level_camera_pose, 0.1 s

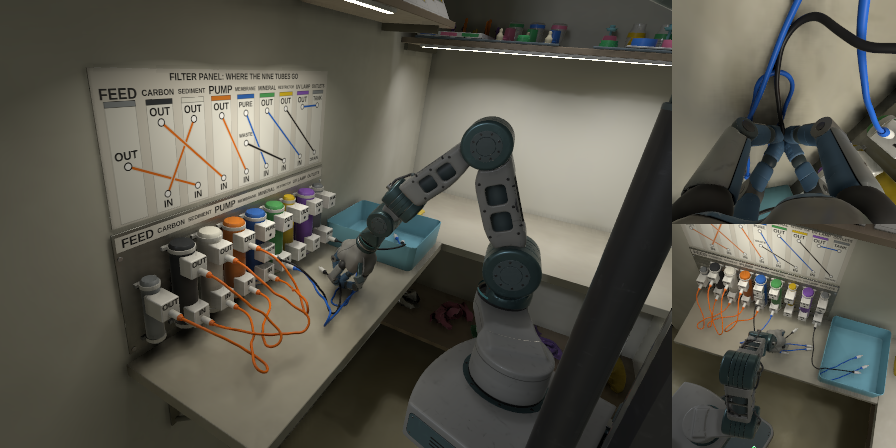R 60 586 954, -34 88 33, -61 -47 64, 3, tips 0 -12 154, 11 0 154, 0 11 155, -10 0 155. Base. Camera 1472, 3 40 92, 100 -8 0
R515646489466588533439453564003t500500500i500500500m500500500r500500500 B500500500

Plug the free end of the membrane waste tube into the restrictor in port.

R515646489466588533439453564000t500500498i495500496m500495494r504500495
